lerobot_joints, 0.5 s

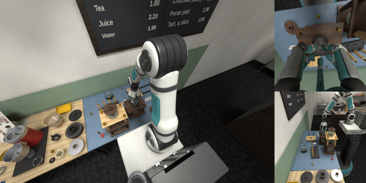R joints 3 15 132 0 33 -32, 441 -21 260, 0 0 -100, 88 48 0, 35, tips 0 -25 147, 22 -7 146, 15 21 146, -15 21 146, -24 -8 146. Torso joints 852. Base. Head -25 52. Camera 10 155 972, 56 -26 -79, -42 -91 0
{"j1.pos": 3.2, "j2.pos": 14.9, "j3.pos": 132.3, "j4.pos": -0.1, "j5.pos": 32.6, "j6.pos": -31.9, "grip.pos": 22, "thumb_x.pos": 0.0, "thumb_y.pos": -24.8, "thumb_z.pos": 146.7, "index_x.pos": 21.8, "index_y.pos": -7.0, "index_z.pos": 146.3, "middle_x.pos": 15.0, "middle_y.pos": 20.9, "middle_z.pos": 146.1, "ring_x.pos": -14.9, "ring_y.pos": 20.9, "ring_z.pos": 146.4, "little_x.pos": -23.8, "little_y.pos": -7.6, "little_z.pos": 146.1, "t1.pos": 852.4, "forward.pos": 0.0, "left.pos": 0.0, "turn_left.pos": 0.0, "pan.pos": -25.0, "tilt.pos": 52.0}

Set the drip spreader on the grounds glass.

{"j1.pos": 3.4, "j2.pos": 23.4, "j3.pos": 119.1, "j4.pos": -0.2, "j5.pos": 37.5, "j6.pos": -23.8, "grip.pos": 47, "thumb_x.pos": 0.0, "thumb_y.pos": -44.8, "thumb_z.pos": 146.7, "index_x.pos": 42.4, "index_y.pos": -13.8, "index_z.pos": 146.2, "middle_x.pos": 27.0, "middle_y.pos": 37.4, "middle_z.pos": 146.1, "ring_x.pos": -26.7, "ring_y.pos": 37.3, "ring_z.pos": 146.4, "little_x.pos": -43.8, "little_y.pos": -14.4, "little_z.pos": 146.1, "t1.pos": 852.3, "forward.pos": 0.0, "left.pos": 0.2, "turn_left.pos": 0.0, "pan.pos": -25.0, "tilt.pos": 51.9}
